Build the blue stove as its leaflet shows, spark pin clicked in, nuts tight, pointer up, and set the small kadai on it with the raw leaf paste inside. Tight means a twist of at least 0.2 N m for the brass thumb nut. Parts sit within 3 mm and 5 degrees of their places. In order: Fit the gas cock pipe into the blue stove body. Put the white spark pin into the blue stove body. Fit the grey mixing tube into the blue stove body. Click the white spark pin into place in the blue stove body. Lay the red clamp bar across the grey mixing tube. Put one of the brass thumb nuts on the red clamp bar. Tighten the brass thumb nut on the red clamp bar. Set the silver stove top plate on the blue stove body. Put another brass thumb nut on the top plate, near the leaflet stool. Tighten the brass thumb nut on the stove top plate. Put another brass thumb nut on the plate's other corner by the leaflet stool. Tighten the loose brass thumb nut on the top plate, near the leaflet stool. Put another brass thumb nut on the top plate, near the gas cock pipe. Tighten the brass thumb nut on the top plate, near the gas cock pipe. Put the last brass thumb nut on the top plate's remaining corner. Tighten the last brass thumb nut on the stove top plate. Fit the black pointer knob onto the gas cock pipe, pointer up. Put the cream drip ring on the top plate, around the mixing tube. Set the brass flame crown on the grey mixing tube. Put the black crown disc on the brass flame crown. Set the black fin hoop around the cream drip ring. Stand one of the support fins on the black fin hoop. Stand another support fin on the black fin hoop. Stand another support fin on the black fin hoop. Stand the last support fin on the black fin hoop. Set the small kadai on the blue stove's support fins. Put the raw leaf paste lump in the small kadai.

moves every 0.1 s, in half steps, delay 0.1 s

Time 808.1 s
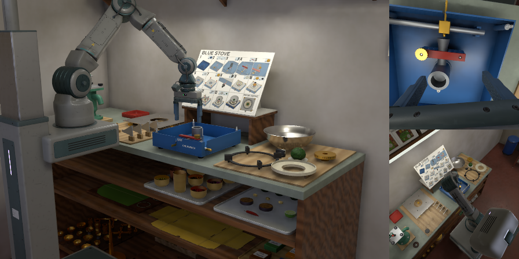C513 R491599703500600500410500544101e426482705

R432502612500452500500
R432502612500450500500
R433502613501450501500
R432502615501450501500
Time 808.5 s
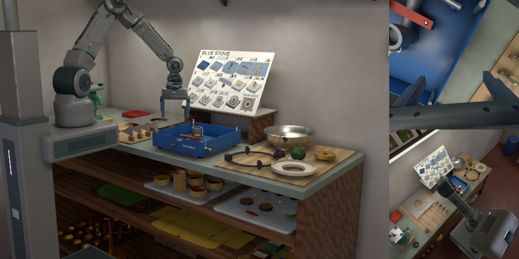C513 R476600727500600500400500509100e415481710

R432502615500450500500
R432502615500450500500
R432502612500452500500
R432502612501452501500
